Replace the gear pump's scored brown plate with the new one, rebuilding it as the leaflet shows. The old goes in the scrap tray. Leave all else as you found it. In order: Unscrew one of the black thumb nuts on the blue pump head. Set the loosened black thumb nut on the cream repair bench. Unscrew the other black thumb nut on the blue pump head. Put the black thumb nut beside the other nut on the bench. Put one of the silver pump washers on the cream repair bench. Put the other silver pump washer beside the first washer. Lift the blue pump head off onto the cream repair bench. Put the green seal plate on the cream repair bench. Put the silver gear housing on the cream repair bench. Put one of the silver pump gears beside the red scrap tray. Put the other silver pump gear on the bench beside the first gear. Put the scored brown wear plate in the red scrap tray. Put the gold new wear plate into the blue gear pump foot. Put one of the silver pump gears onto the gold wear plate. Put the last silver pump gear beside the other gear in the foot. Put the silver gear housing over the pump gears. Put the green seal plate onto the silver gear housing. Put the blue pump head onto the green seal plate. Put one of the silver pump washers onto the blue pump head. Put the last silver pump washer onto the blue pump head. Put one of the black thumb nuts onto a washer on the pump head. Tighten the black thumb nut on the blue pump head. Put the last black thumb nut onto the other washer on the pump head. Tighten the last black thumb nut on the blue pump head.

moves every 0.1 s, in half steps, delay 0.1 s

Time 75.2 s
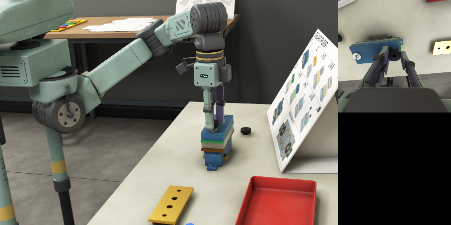C520 R520606528500600500468500405028e486569608

R502500501500386500500e490482500
R502500501500386500500e500500500
R502500501500386500500e500500500
R500500503500388500500e500502500
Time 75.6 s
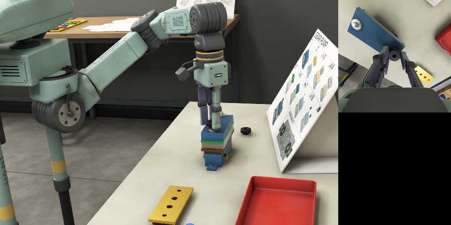C520 R520606528500600500545500411028e484564608

R500500503500388500500e500502500
R500500503500390500500e497498500
R500500503500390500500e502502501
R500500503500386500500e500500500
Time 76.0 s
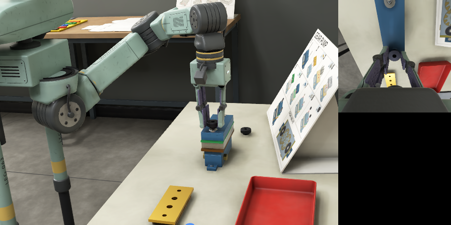C520 R520606528500600500595500470028e483564608

R499500502500390500500e500500500
R499500502499388502500e500502500
R499500502499390502500e499498502
R499500502499386502500e502504501
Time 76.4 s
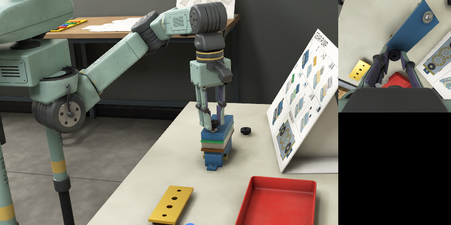C520 R521606528500600500588500548028e484565608

R499500502502388501500e500500500
R499500502499388502500e501502498
R499500502499388502500e502504501
R497500500499388502500e500498500
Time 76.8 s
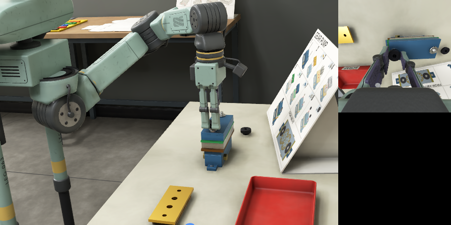C520 R520606528500600500515500599028e484565608

R498498499500398500500e497492498
R500498500500432500500e501502498
R500496500500474500500e508512499
hold
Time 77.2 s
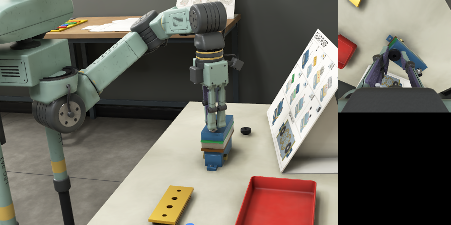C520 R520606528500600500458500591028e484565608

hold
hold
R500480503500508500500
R502462514500518500500
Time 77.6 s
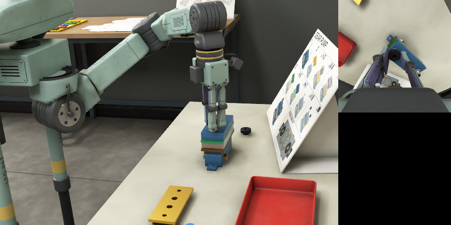C520 R520606528500600500458500591028e484566608

R509462544500532500500
R517476578500546500500
R522490598502554501500
R522496604502556501500e463522553
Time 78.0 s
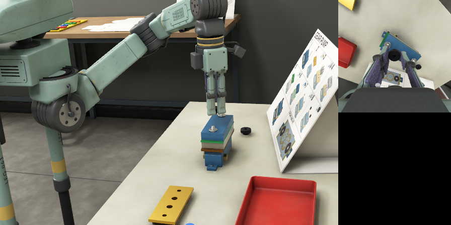C520 R522599536500600499478501598028e482567612

R523500607502558501500e447502551
R523500607501558498500e445498547
R522504604501556498500e451504543
R522510601501556498500e454506538
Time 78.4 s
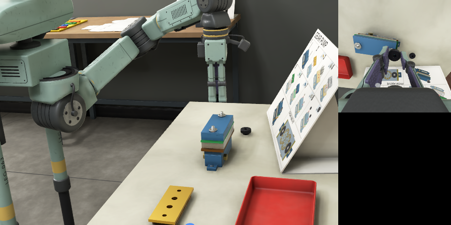C520 R527599558500600500519500598028e473570623

R518530586500554500500e456504532
R515552571501552498500e466516529
R509570544503548500500e479526524
R506580522501546498500e483524520
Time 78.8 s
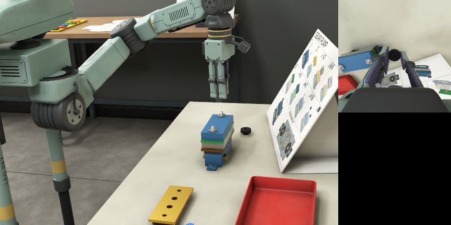C520 R531605577500600499555501583028e464572631

R502584507500546500500e490528517
R499582502500542500500
R500570500500526500500
R500556500
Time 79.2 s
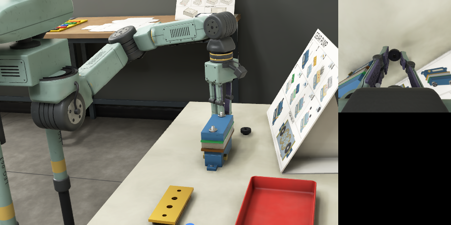C520 R532624580500600500581500559028e462581635

R500538500
R500524500
R500510500
hold
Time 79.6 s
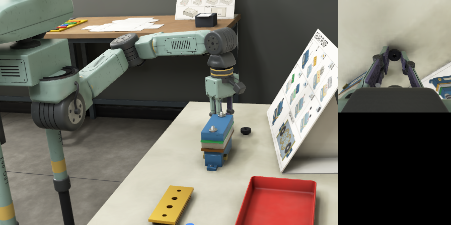C520 R532632580500600500582500558028e462584636

hold
R500500500500500500514
hold
hold
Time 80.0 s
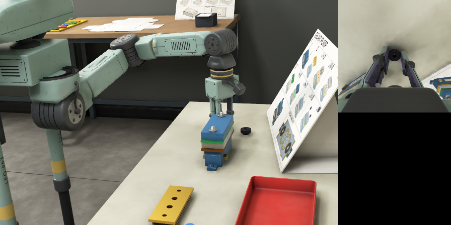C520 R532632580500600500582500558028e462584636

hold
hold
hold
R500496500
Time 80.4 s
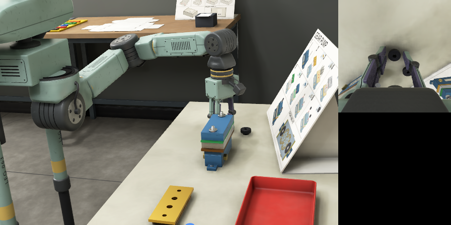C520 R532632580500600500582500558042e462584636

R500478500
R500454500
R500430500
R500416500500502500489
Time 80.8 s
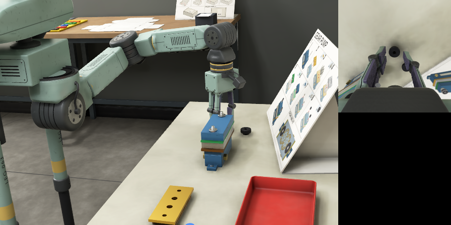C520 R532625580500600500582500558042e462582635

R500420497500512500500
R499432494500524500500
R498446486500534500500
R498448479500538500500
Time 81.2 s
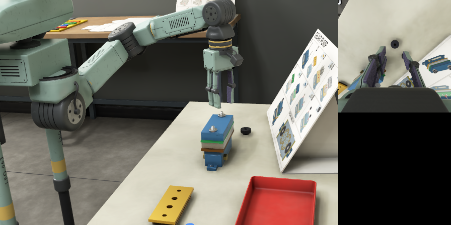C520 R532610579500600500588500548041e463575633

R497456468500538500500
R495466456502538501500
R495478449502538501500
R493486445500538500500
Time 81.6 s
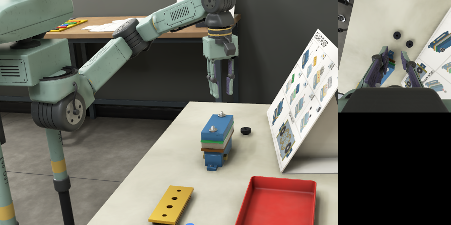C520 R531601572500600500598500522031e467572629

R492494444500538500500
R493498442500540500500
R495504444500538500500e517484478
R494512448500536500500e510480480
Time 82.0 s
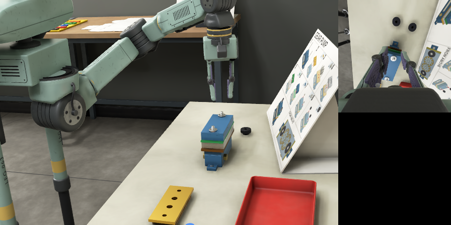C520 R529600558500600500600500490031e474570622

R494522461500534500500e511498488
R498532476497530500500e514518498
R499524492497518500500e508518503
R500510497
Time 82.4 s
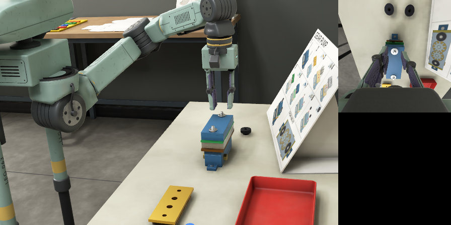C520 R528605553500600500596500471031e476571621

hold
R500500500500500500500
R500502500
R500514500
R502526501
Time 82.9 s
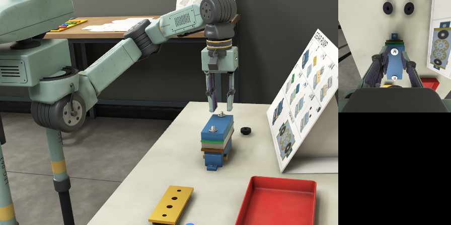C520 R528605552500600500595500469031e476572621

R502522501
hold
hold
hold
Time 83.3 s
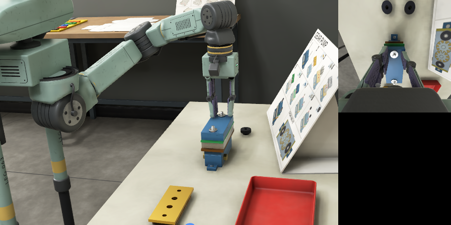C520 R528609552500600500595500469031e476574622

R499502502
R499504502
R500506500
R500506500
R500506500
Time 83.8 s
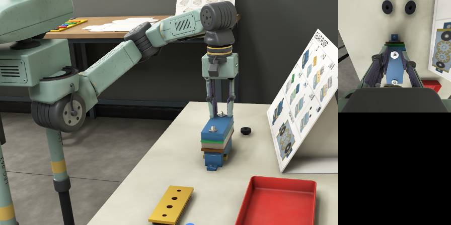C520 R528610553500600500595500469031e476574622

R500500500
hold
hold
hold
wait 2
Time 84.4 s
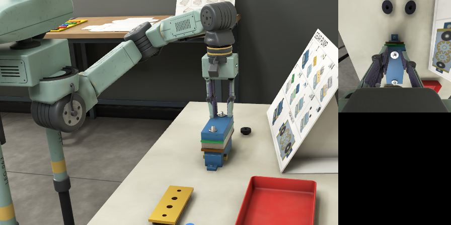C520 R528610553500600500595500469031e476574622

R500502500500500500481
hold
hold
hold
hold
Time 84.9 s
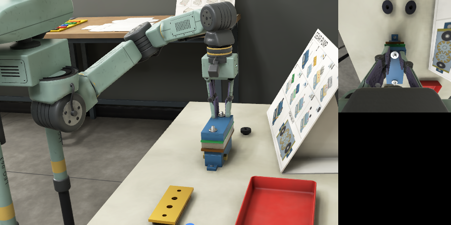C520 R528610553500600500595500469020e476574622

hold
hold
R500490500500500500490
R500478500
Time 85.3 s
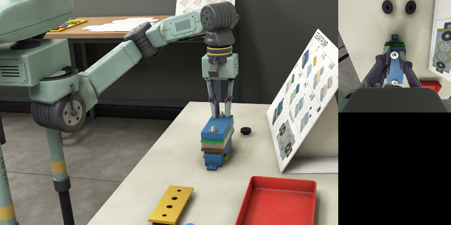C520 R528610553500600500595500469019e476574622

R500466503
R504460508
R521464533
R539472561
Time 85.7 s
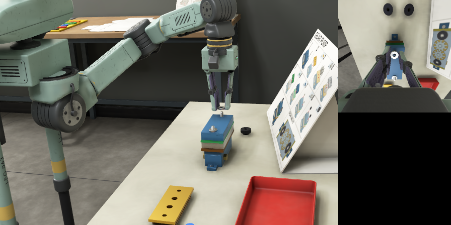C520 R529603553500600500595500469019e476571621

R552486584
R556496592
R558504596e481486508
R555510591e484482505
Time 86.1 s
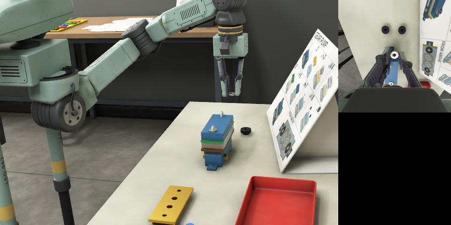C520 R538600569499600499595501469019e474572623

R549528581502500497500
R541550565
R528572543
R516582522
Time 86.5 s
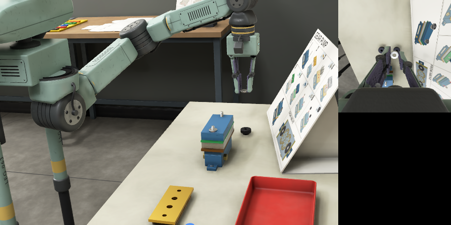C520 R549607587500600499595500469019e473575626

R507590508
R502588501
R498572499
R498558499
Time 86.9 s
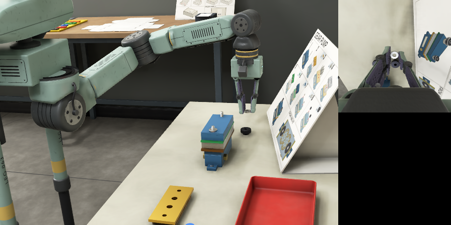C520 R551623588500600500595500469019e472582629

R500540500
R500526500
hold
hold
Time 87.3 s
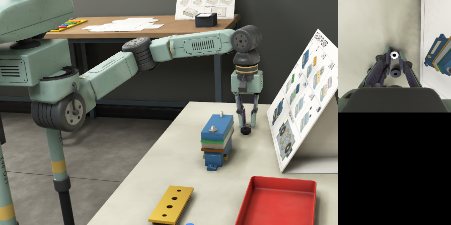C520 R551633588500600500595500469019e472587630

R500500500
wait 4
R503500500
hold
hold
hold
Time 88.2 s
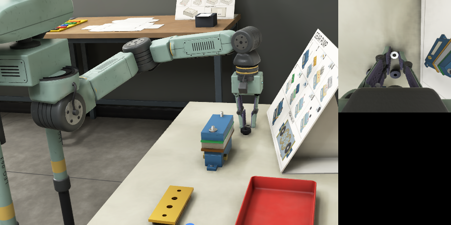C520 R551633588500600500595500469019e472587630

R500500500500500500512
hold
hold
hold
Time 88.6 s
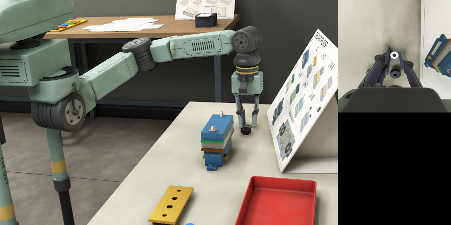C520 R551633588500600500595500469026e472587630

hold
hold
R500490500
R500470500
R500444500
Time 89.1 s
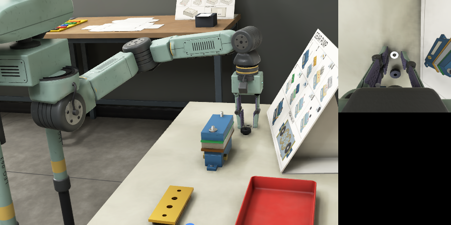C520 R551632588500600500595500469031e472585630

R498418499
R498402496
R496394489
R486408472
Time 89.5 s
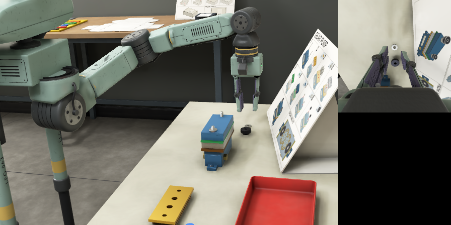C520 R551614588500600500595500469031e473576626

R474426448
R463450425
R456476408
R453494403
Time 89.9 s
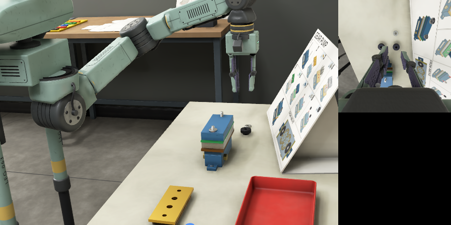C520 R545600576500600500595500469031e473569622

R453500405
R453500403
R452500404
R451500401
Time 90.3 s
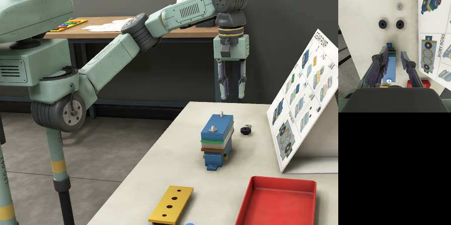C520 R536600558501600500595500469031e475567619

R453502403
R454504404
R457506413e519478462
R466516432e520494470
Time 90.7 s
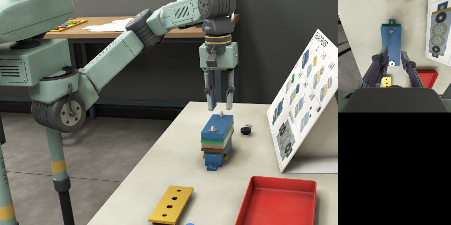C520 R526600538501600501595500469031e480563612

R478530459e528526486
R493530482e526540499
R499516494
hold
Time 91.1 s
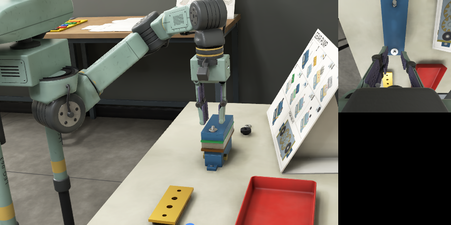C520 R521605528500600500595500469031e485566608

hold
R500510500
R500520500
R500524500
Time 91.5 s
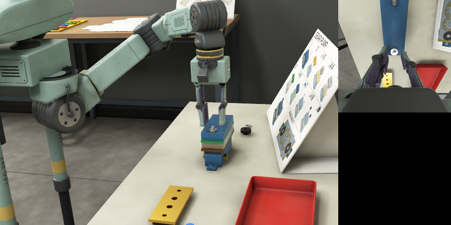C520 R520606528500600500595500469031e485567608

R500522500
hold
hold
R500502500500500500481
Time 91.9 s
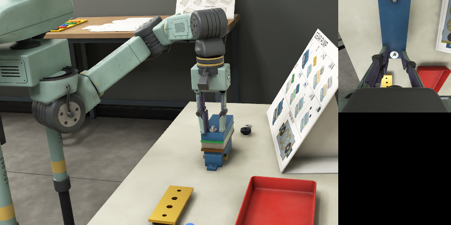C520 R520610528500600500595500469031e485568609

hold
hold
hold
hold
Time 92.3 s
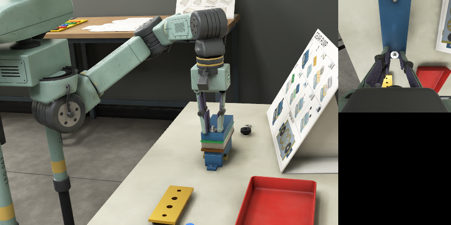C520 R520610528500600500595500469020e485568609

hold
hold
R500502500500500500490
hold
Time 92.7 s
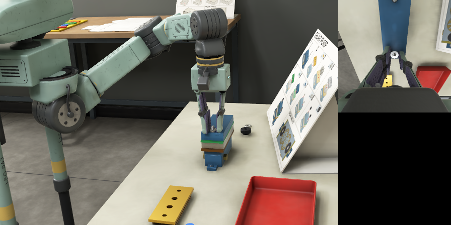C520 R520610528500600500595500469019e486568609

hold
hold
hold
R502490501
R502478501
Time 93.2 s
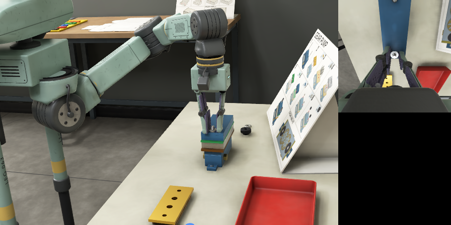C520 R520610528500600500595500469019e486568609

R500464503
R502456511
R511462543
R518476576
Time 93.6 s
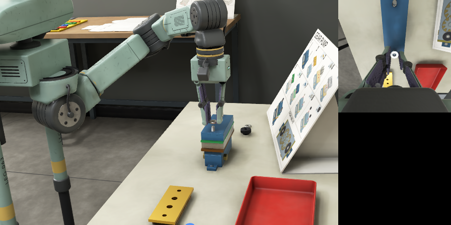C520 R521603529500600500595500469019e484566608

R523488600
R524496608
R526500606
R526500609
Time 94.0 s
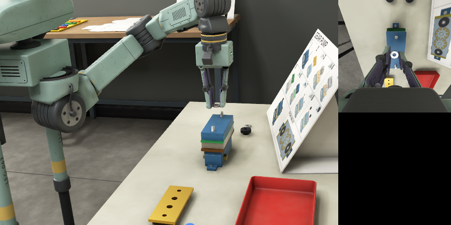C520 R525600547500600500595500469019e477569618

R524500608e453502540
R526500609e445486534
R526502609e453494530
R524508605e467512528
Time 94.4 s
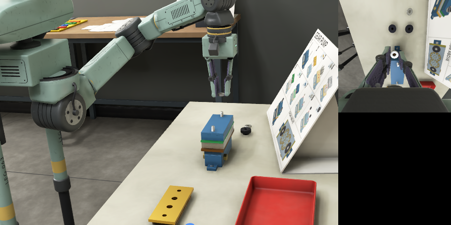C520 R531600573500600500595500469019e466570628

R522528594e473520527
R518548576e469506522
R511566546e473510520
R506580525e483526520
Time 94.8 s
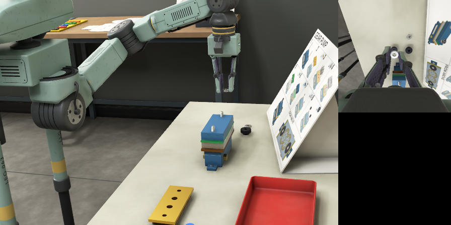C520 R536607591499600500595500470019e460573633

R503588510
R500588503
R500576500
R500560500
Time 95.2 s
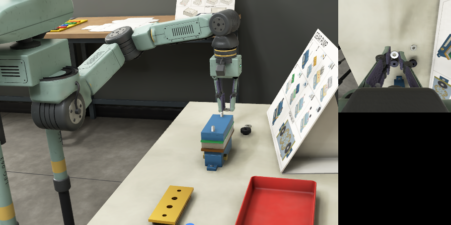C520 R536623593500600500595500469019e459580636

R500540500
R498526499
R498514499
hold
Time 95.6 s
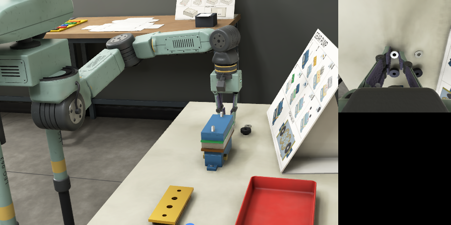C520 R536633593500600500595500469019e459585638

hold
R500500500500500500512
hold
hold
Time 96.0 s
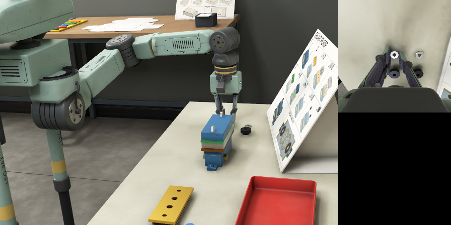C520 R536633593500600500595500469021e458585638

R500502500
hold
hold
R500492500
R500472500
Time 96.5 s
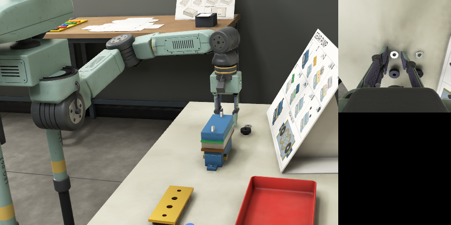C520 R536633593500600500595500469031e459585638

R500444500
R500420500
R501406496500500500539
R500398490
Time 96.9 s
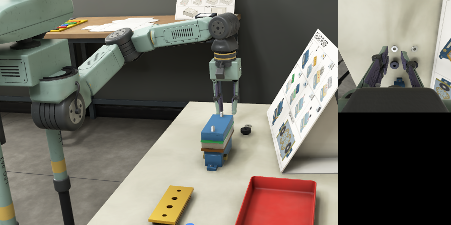C520 R536617593500600500595500470031e459577635

R495408474
R488420449
R483446422
R480472406
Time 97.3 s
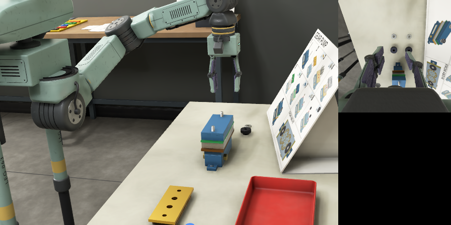C520 R534602585500600500595500469057e461570631

R480492400
R479498397
R478500396
R476500398e530478463
